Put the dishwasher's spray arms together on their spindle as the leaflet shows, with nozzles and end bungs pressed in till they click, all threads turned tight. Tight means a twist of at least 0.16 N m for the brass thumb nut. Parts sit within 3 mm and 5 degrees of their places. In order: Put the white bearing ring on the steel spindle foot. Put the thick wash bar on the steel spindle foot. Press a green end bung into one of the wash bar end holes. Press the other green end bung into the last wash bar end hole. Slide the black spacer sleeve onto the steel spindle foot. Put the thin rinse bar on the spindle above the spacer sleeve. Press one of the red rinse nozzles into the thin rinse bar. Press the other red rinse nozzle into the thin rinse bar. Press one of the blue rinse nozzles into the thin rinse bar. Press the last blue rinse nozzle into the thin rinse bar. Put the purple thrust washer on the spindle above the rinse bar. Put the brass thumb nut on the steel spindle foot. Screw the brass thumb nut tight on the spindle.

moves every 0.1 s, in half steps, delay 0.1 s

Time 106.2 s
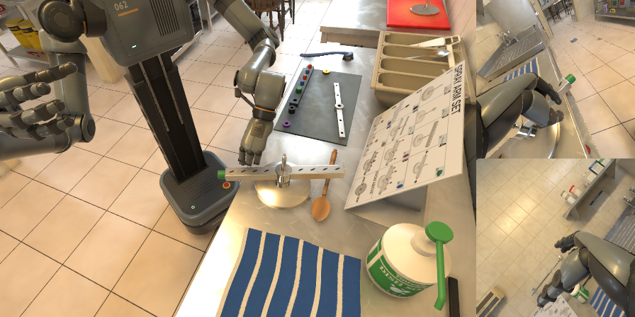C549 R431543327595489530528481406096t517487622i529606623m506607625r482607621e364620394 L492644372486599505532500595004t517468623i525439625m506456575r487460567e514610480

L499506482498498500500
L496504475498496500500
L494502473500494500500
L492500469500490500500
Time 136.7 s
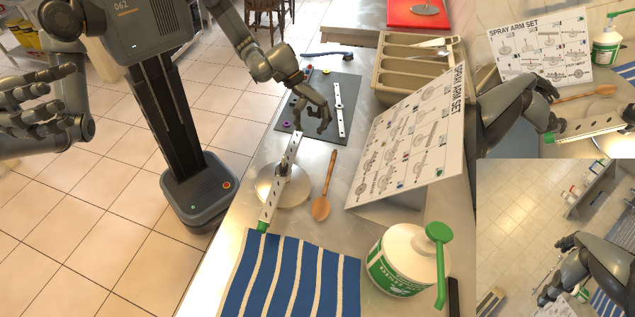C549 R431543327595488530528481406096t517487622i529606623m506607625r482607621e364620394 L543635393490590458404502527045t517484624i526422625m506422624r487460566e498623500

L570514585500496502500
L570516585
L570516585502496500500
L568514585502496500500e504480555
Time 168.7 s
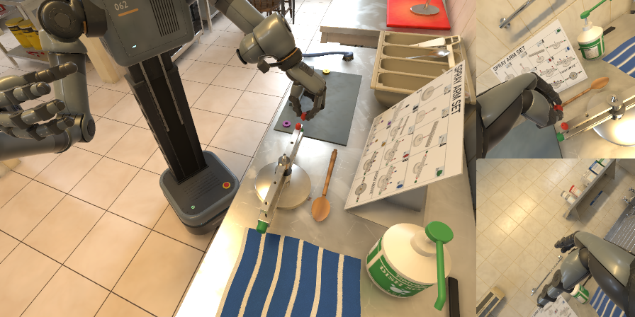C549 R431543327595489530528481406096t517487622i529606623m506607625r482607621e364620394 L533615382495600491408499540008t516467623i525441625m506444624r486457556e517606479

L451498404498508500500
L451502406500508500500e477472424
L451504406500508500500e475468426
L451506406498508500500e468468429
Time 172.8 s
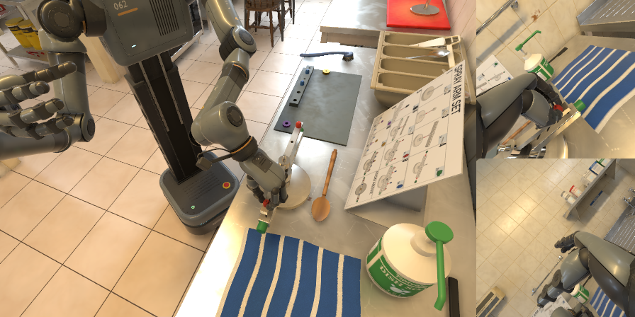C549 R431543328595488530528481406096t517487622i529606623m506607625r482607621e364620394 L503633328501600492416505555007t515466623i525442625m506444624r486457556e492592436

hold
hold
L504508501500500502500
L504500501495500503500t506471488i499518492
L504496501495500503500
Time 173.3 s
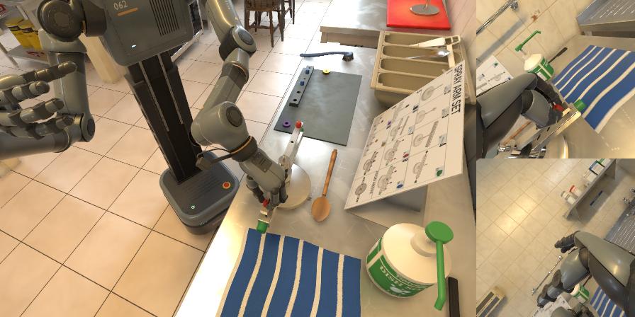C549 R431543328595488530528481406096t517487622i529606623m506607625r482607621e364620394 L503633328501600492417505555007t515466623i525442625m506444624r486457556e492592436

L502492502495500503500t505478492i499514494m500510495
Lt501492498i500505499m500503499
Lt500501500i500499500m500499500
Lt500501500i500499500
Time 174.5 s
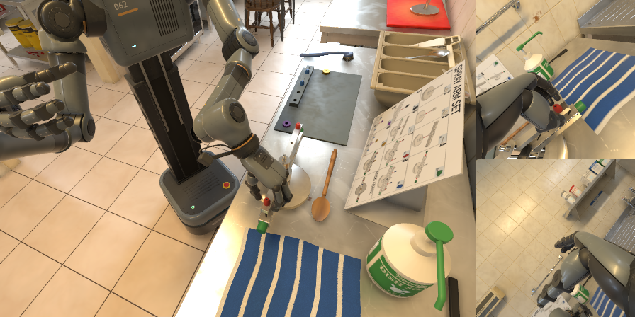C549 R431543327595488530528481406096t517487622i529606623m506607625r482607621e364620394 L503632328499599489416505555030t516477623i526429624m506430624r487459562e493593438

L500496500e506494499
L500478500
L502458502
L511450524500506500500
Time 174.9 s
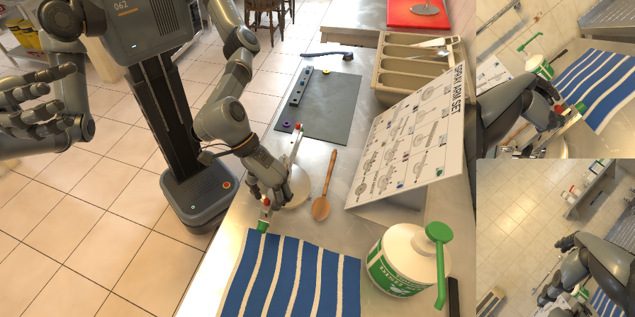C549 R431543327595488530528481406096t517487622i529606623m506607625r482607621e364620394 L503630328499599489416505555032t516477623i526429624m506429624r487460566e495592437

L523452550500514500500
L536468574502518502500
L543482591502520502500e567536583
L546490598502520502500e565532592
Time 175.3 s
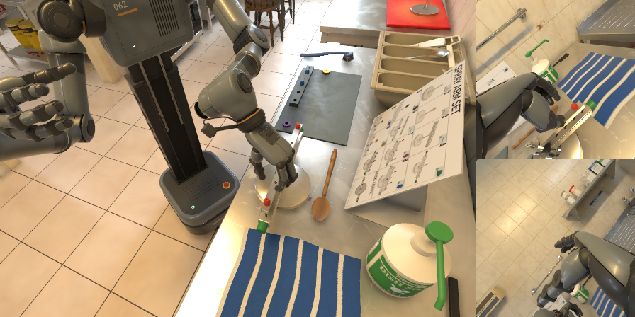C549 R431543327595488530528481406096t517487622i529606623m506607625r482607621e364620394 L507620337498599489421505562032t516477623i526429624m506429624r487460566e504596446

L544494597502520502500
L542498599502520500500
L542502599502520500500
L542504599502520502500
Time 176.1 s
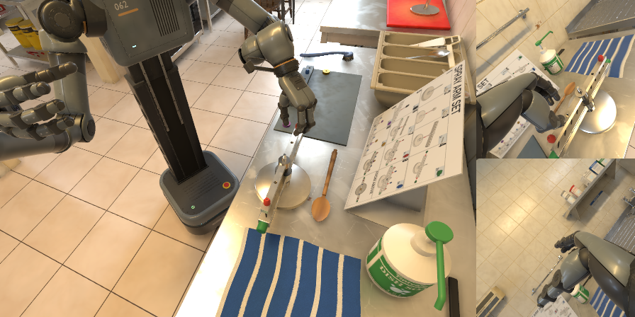C549 R431543327595489531528481406096t517487622i529606623m506607625r482607621e364620394 L526619380494599491443504582032t516477623i526429624m506429624r487460566e522604491

L538510601502526502500
L536510600502526502500
L534512600502526500500
L534514600502528500500
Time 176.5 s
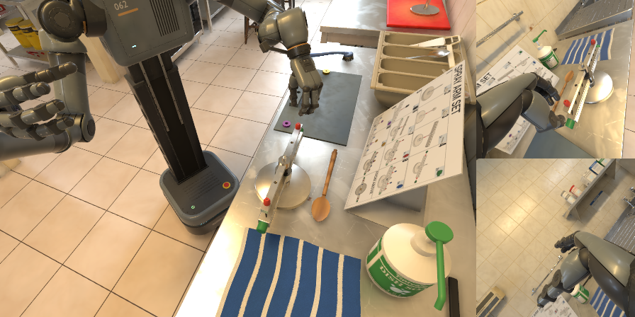C549 R431543327595488530528481406096t517487622i529606623m506607625r482607621e364620394 L534621402492599493460504591032t516477623i526429624m506429624r487460566e522599515

L532514600502528502500
L530516599504528503500
L530518599504526501500
L530520599502524500500e461486561
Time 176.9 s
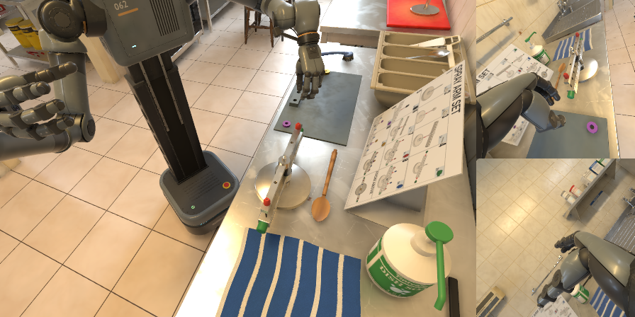C549 R431543327595488530528481406096t517487622i529606623m506607625r482607621e364620394 L541625424491599496480503598032t516477623i526429624m506429624r487460566e517591536

L528520601502522500500e458494552
L528520601502522500500
L530522601502520502500
L530522601502518502500
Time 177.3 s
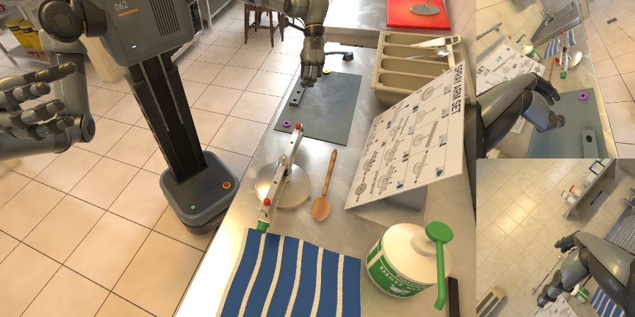C549 R431543327595488530528481406096t517487622i529606623m506607625r482607621e364620394 L547629446491600497497502600032t516477623i526429624m506429624r487460566e508589548

L530522601504518501500
L530524601504516501500
L530526601502516500500
L528526599502516500500
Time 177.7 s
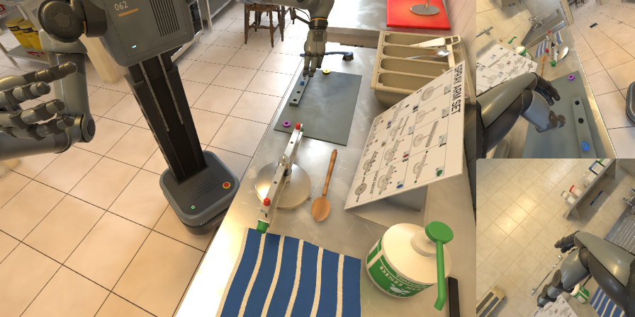C549 R431543327595489530528481406096t517487622i529606623m506607625r482607621e364620394 L553633468491600500511501599032t516477623i526429624m506429624r487460566e500589554

L528528599502516502500
L528532597502516502500
L525534591502514500500
L520538572502512500500
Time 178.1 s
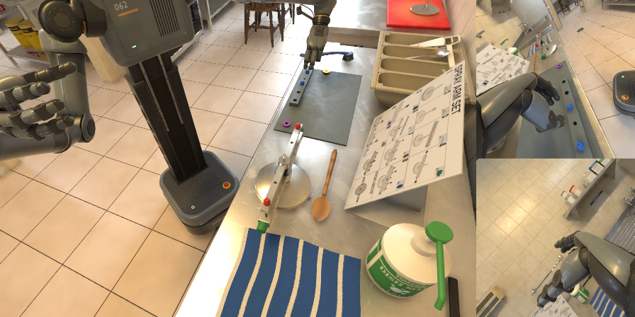C549 R431543327595488530528481406096t517487622i529606623m506607625r482607621e364620394 L560639490491600501523501597032t516477623i526429624m506429624r487460566e497589556

L514538553502512500500
L508536527
L503530508
L500518502
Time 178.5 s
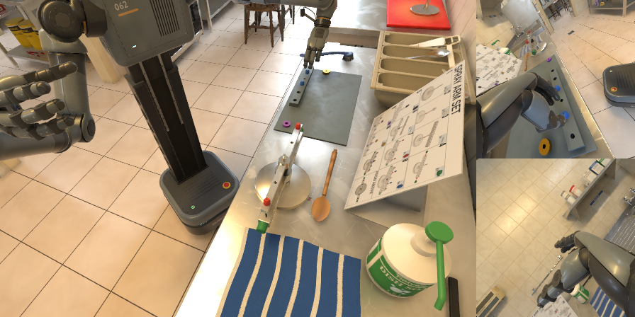C549 R431543328595489530528481406096t517487622i529606623m506607625r482607621e364620394 L563647501491600502531501595032t516477623i526429624m506429624r487460566e497590556

hold
hold
hold
hold
L500512498e504496499
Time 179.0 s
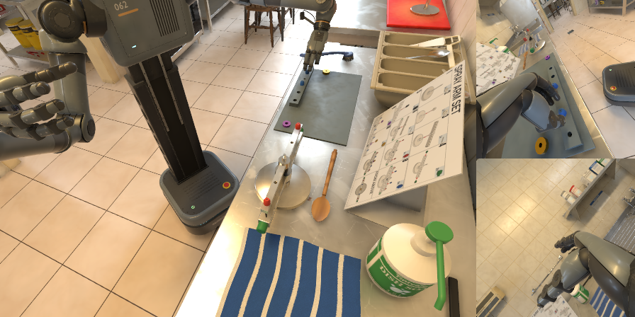C549 R431543327595489530528481406096t517487622i529606623m506607625r482607621e364620394 L563650502492600502531500595032t516477623i526429624m506429624r487460566e497591555

L500526498
L500528500
L500522500
L500512500
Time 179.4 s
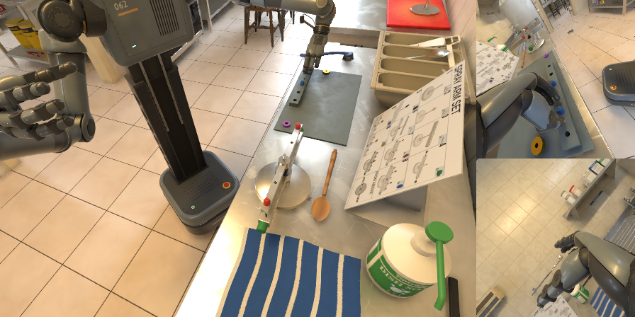C549 R431543327595488530528481406096t517487622i529606623m506607625r482607621e364620394 L563654501491600502530500595032t516477623i526429624m506429624r487460566e498591555

hold
hold
Lt501498500i500501500m500502500
Lt501495500i500503500m500504500
Li500503500m500504500
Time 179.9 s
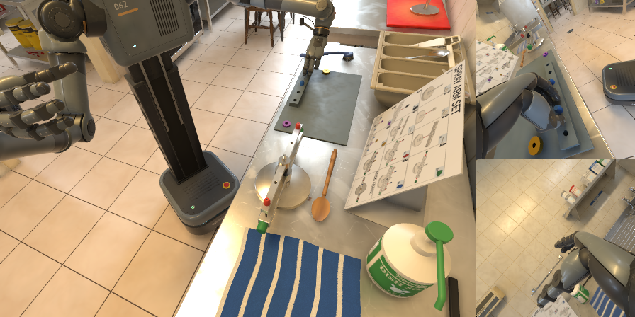C549 R431543327595488530528481406096t517487622i529606623m506607625r482607621e364620394 L563655501491600502530500595031t516477623i526429624m506430624r487460566e498592554

Lt500496500i500504500m500504500
Lt500497500i500503500m500504500
Lt500497500i500504500m500504500
Lt500497500i500503500m500504500
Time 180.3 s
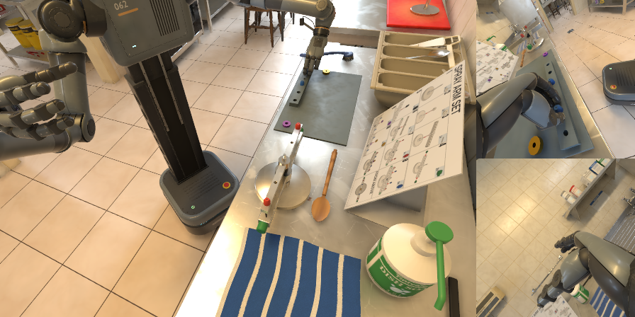C549 R431543327595489530528481406096t517487622i529606623m506607625r482607621e364620394 L563655501492600502530500595021t517472623i525434624m506435624r487460566e498592554

Lt500497500i500503500m500504500
Lt500497500i500504500m500504500
Lt500497500m500504500
Lt500501500i500504500m500504500
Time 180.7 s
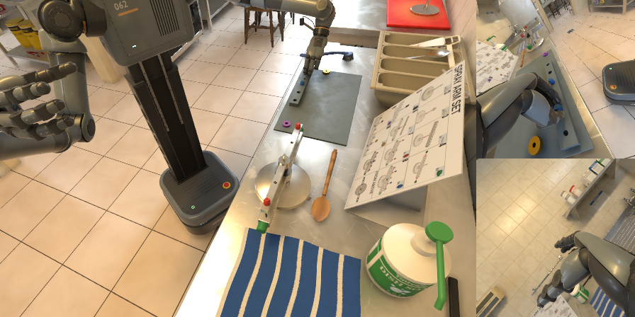C549 R431543327595489530528481406096t517487622i529606623m506607625r482607621e364620394 L563655501492600502530500595013t517468623i525438624m506440624r487460566e498592554

Li500502500m500505500
Lt500496499i500501500m500501499
Lt501488497i500502499m500502498r500500498
Lt501484495i500504498m500503497r500500497
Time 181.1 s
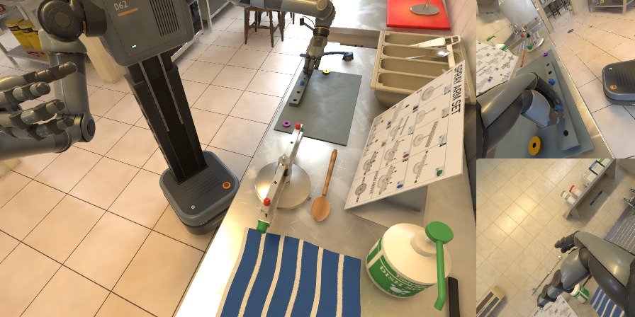C549 R431543327595488530528481406096t517487622i529606623m506607625r482607621e364620394 L563655501492600502530500595011t517470624i525440624m506444625r487460566e498592554

Lt501490497m500504498r500500497
Li500505498r500500497
Li500506498m500505498r500500497
Lt501490497r500500497
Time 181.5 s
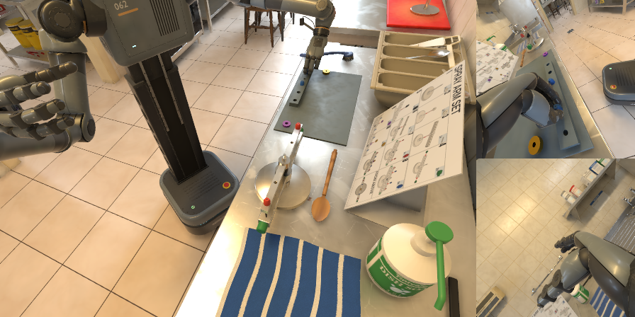C549 R431543328595489530528481406096t517487622i529606623m506607625r482607621e364620394 L563655502491600502530500595009t517466623i525439624m506442624r487460563e498592554

Lr500500497
hold
L500496500t501489497m500505498r500499497
L500478500
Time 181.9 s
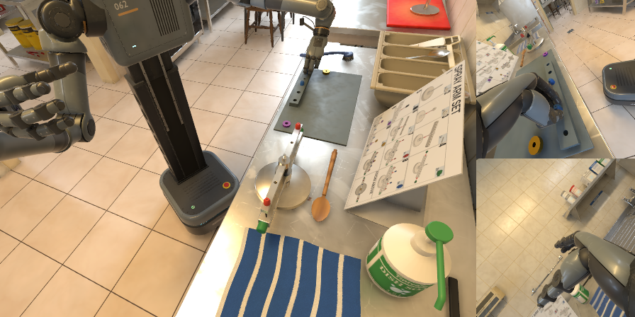C549 R431543327595489530528481406096t517487622i529606623m506607625r482607621e364620394 L563655502492600502530500595008t517466623i525440624m506443624r487460559e498592554

L499458496i499506498
L495444481502492500500t501488497m500506498r500499499
L490440460502482500500i499507498
L486448433500476500500
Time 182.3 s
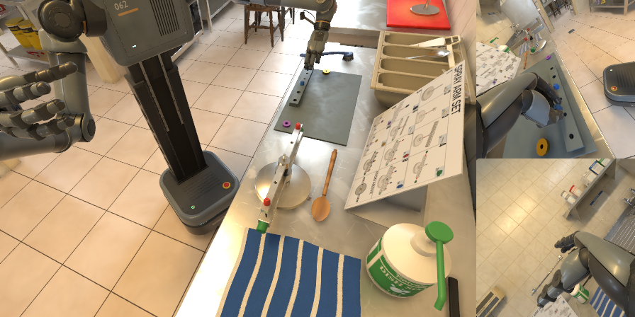C549 R431543327595489530528481406096t517487622i529606623m506607625r482607621e364620394 L563647500492600503528500596008t517466623i525440624m506442624r487458557e497589556

L483460413500474500500t501487496m500507497r500499500
L480468404500474500500
L478472402500474500500
L476476401500474500500e515496492
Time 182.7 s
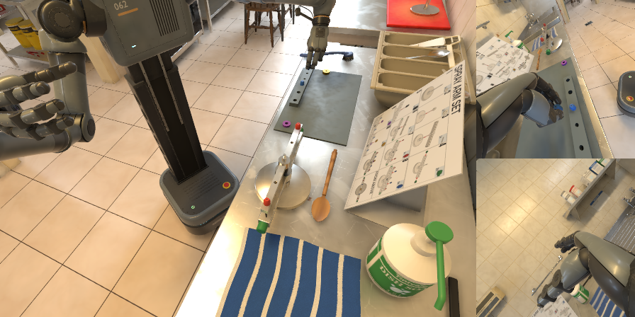C549 R431543327595488530528481406096t517487622i529606623m506607625r482607621e364620394 L559638482491600502510499600008t517466623i525440624m506443624r486457557e497589556

L476478401498474498500
L474478399498474498500
L474478399498474500500
L474476401498474500500
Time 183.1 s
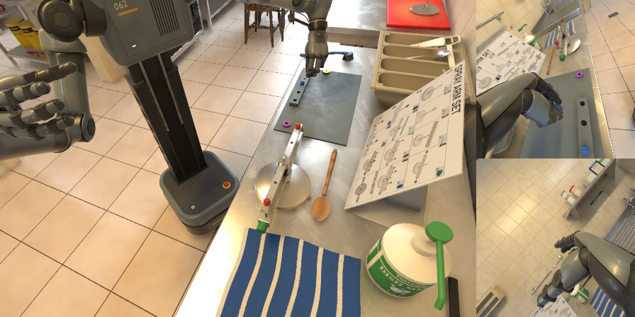C549 R431543327595489530528481406096t517487622i529606623m506607625r482607621e364620394 L554633463491600500492499600008t517466623i525440624m506443624r486457557e502588553

L472476403500474498500
L472476403500474498500
L472476403498476500500
L470476403498474500500
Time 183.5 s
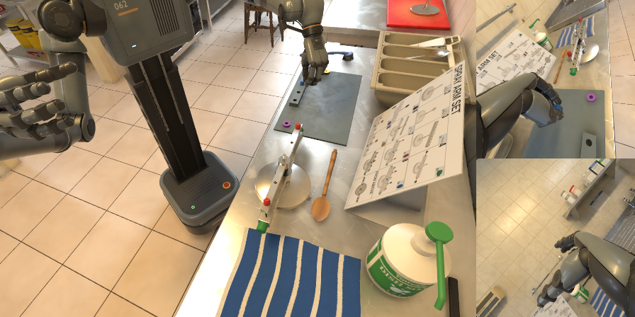C549 R431543327595489530528481406096t517487622i529606623m506607625r482607621e364620394 L547627439491600499471499596008t517466623i525440624m506443624r486457557e511588545

L470478403498474498500
L468478402498472498500
L468480402498472500500
L466482402498470500500
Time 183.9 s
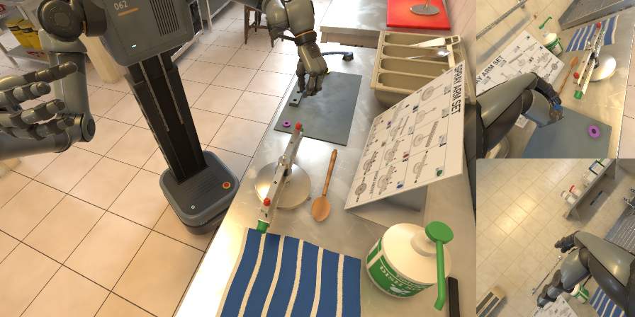C549 R431543327595489530528481406096t517487622i529606623m506607625r482607621e364620394 L541622417492600496452499588008t517466623i525440624m506443624r486457557e521592529

L466484404500470500500
L466488402500468500500
L466492404498466500500
L465498410498468500500
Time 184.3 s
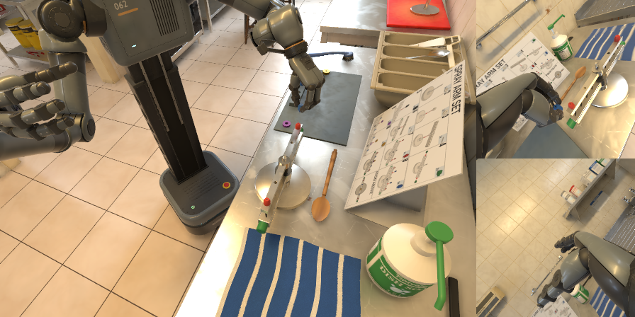C549 R431543327595489530528481406096t517487622i529606623m506607625r482607621e364620394 L533619396493600495433499575008t517466623i525440624m506443624r486457557e526598504

L469508421498470500500
L478524444498476498500
L487536468498484498500
L494538487500492500500
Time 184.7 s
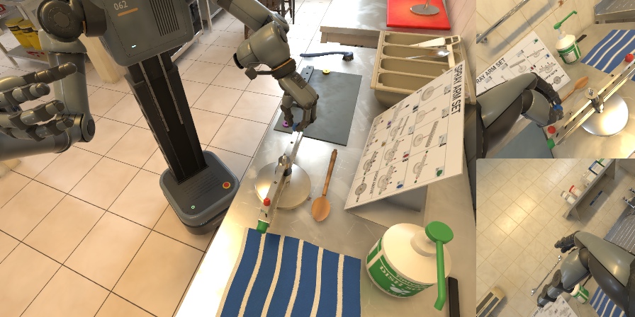C549 R431543327595488530528482406096t517487622i529606623m506607625r482607621e364620394 L527620378495600492419500558008t517466623i525440624m506443624r486457557e522601483

L498530498
L502518502
L500506500498500500500
Lt502487496
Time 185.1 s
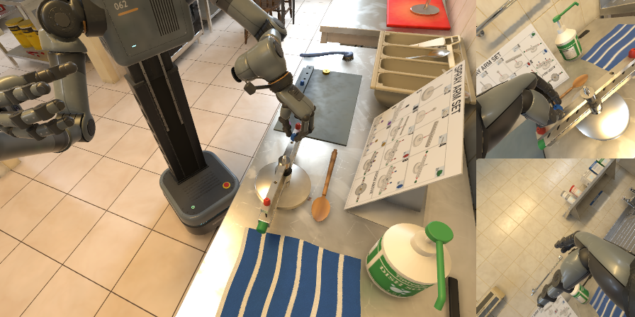C549 R431543327595489530528481406096t517487622i529606623m506607625r482607621e364620394 L526627377495600492417500555008t517466623i525440624m506443624r486457557e520604482

hold
hold
L496502501501500496500
L492506499501500490500
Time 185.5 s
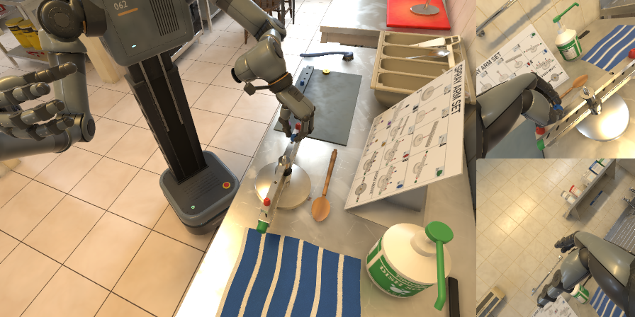C549 R431543327595488530528481406096t517487622i529606623m506607625r482607621e364620394 L526627376495600492416500555008t517466623i525440624m506443624r486457557e520604482

L492508499499500492500
L496510499
L500512502496500499500
L501510504494500501500
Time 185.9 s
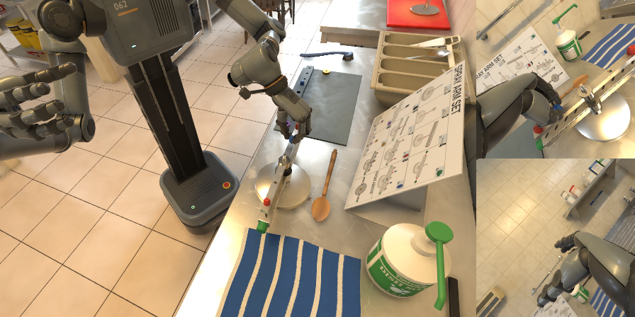C549 R431543327595488530528481406096t517487622i529606623m506607625r482607621e364620394 L525629376500600492417504555008t517466623i525440624m506443624r486457557e520604482

L501506504
L503504505
L503504505
L503502505
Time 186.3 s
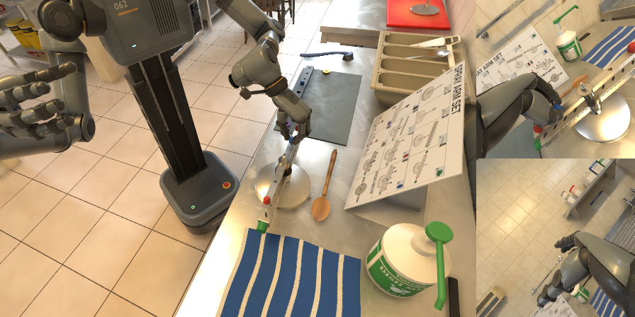C549 R431543328595488530528481406096t517487622i529606623m506607625r482607621e364620394 L525630377499599489417506555008t517466623i525440624m506443624r486457557e519605484

L501502504
hold
hold
hold
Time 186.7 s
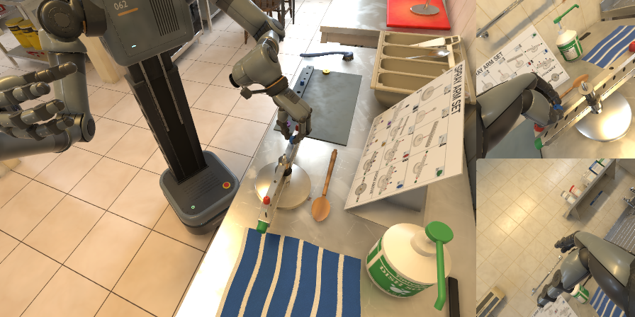C549 R431543327595489530528481406096t517487622i529606623m506607625r482607621e364620394 L525630377499599489417506555008t518466623i525440624m506443624r486457557e520605485

L500506500t502483494i499509497m500508496
L500512500500500498500t503474489i499514495m500513493
L500514502t503472487i499515494m500514492
L500518502498500498500t503471487i499516494m500515492
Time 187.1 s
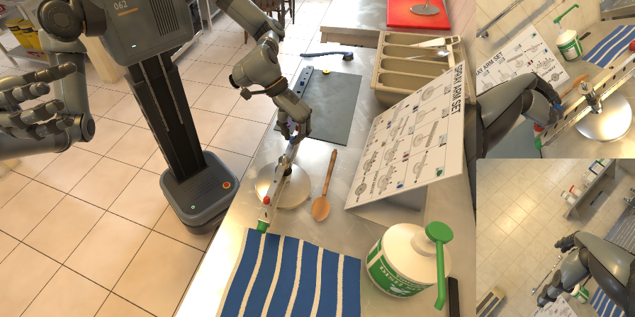C549 R431543327595488530528481406096t517487622i529606623m506607625r482607621e364620394 L525630377500599489417506555007t518465623i525440624m506443624r486457557e519605485

L500520500
L500522500
hold
hold
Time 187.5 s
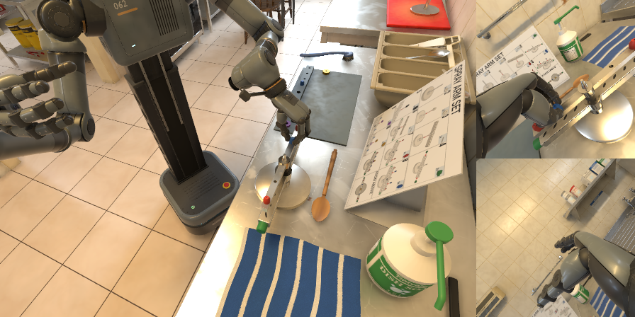C549 R431543328595488530528481406096t517487622i529606623m506607625r482607621e364620394 L525632378501599487417508555006t518464623i525440624m506443624r486457557e519606485

hold
hold
L500508500504500499500
L500502500506500499500
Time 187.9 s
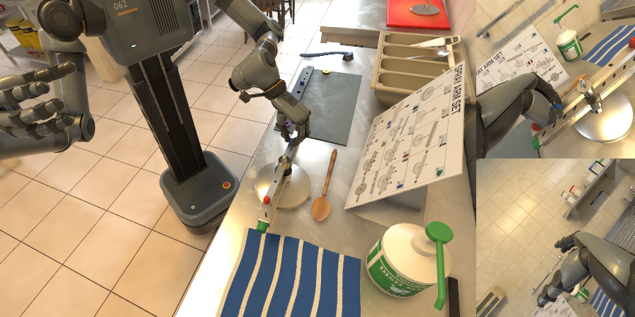C549 R431543328595488530528481406096t517487622i529606623m506607625r482607621e364620394 L525632377502599488417508555006t518464623i525440624m506443624r486457557e519606485

L500498498506500499500
L500496498504500499500t502479491i499513495m500512494
L500496500t501493498i500504499m500504498
Lt500501500i500499500m500499500
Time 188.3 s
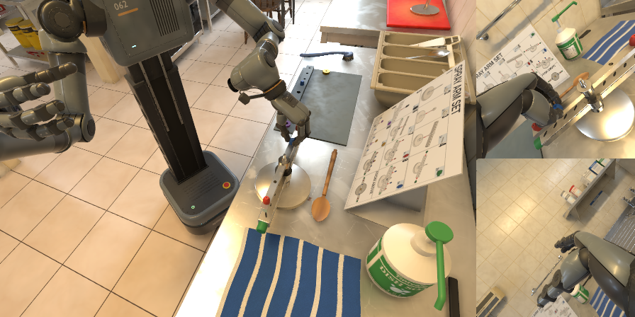C549 R431543327595489530528481406096t517487622i529606623m506607625r482607621e364620394 L525632377503600491417507555007t518465623i525440624m506443624r486457557e519606483

Lt500501500i500499500
Lt500501500i500498500m500498500
Lt500502500i500498500m500498500
Lt500505500i501494500m500492500r500501501
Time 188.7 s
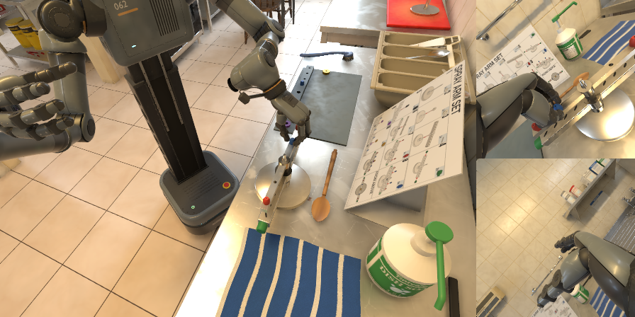C549 R431543327595489530528481406096t517487622i529606623m506607625r482607621e364620394 L525632377503600491417507555011t518467623i525437625m506441625r486457557e519605483

Lt499510500i501489500m500487500r500501505
Li501493500m500490500r500503506
Li500498500m500496500r500502507
L500496500r500501505
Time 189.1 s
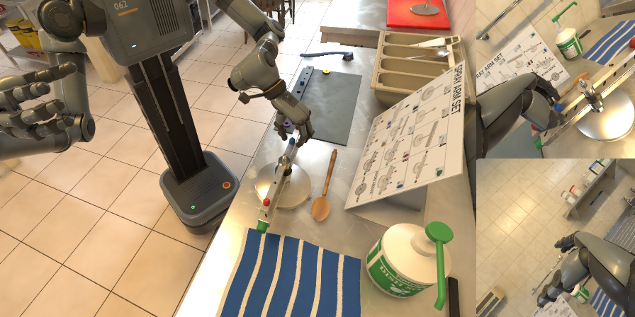C549 R431543327595489530528481406096t517487622i529606623m506607625r482607621e364620394 L525632377503600491417507555031t517476623i526428625m506429625r487460562e519605483

L500476500
L501456504r500500502
L514450528500500502500e518484517
L526456554e524484546
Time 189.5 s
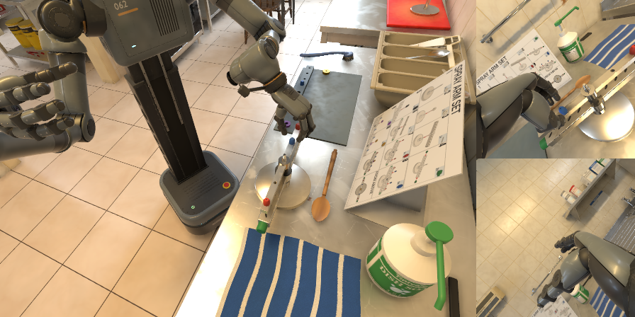C549 R431543327595488530528481406096t517487622i529606623m506607625r482607621e364620394 L526625378503600491417507555031t517477623i526429625m506430624r487460566e520604483

L539476580501500504500
L543496595501502506500
L542512601
L540518601502500502500
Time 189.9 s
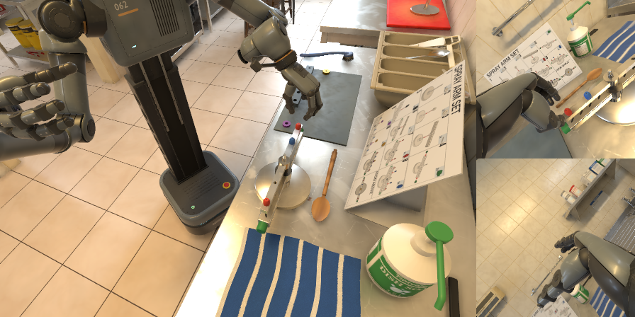C549 R431543327595489530528481406096t517487622i529606623m506607625r482607621e364620394 L534622396499600491417504556031t517477623i526429625m506430624r487460567e523602498

L536520600502500502500
L532522600500500502500
L530524601500500502500e470468611
L527524603502500502500
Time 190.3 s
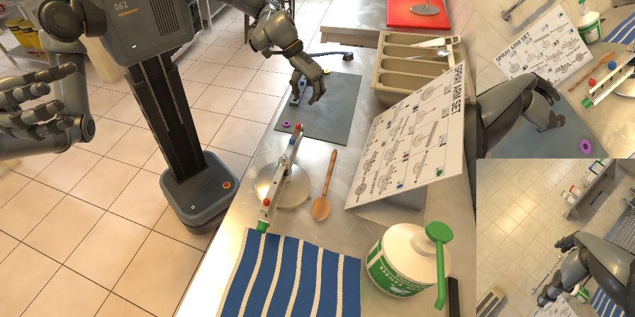C549 R431543327595488531528481406096t517487622i529606623m506607625r482607621e364620394 L542626418498600491417503556031t517477623i526429625m506430624r487460567e520599523

L525526605502500502500
L523528604
L521528604502498502500
L519526604
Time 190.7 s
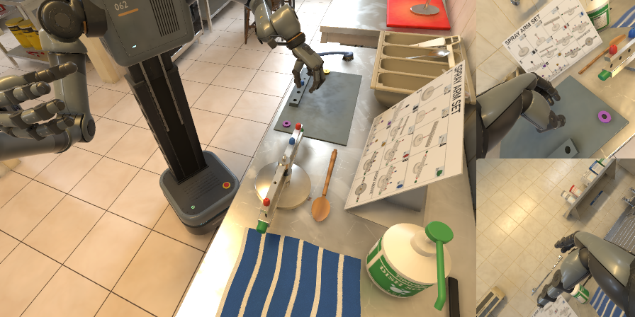C549 R431543327595488531528481406096t517487622i529606623m506607625r482607621e364620394 L547632441496600491417502556031t517477623i526429625m506430624r487460567e509592546

L517528604
L517530604
L517530604502498502500
L516532599e437466541
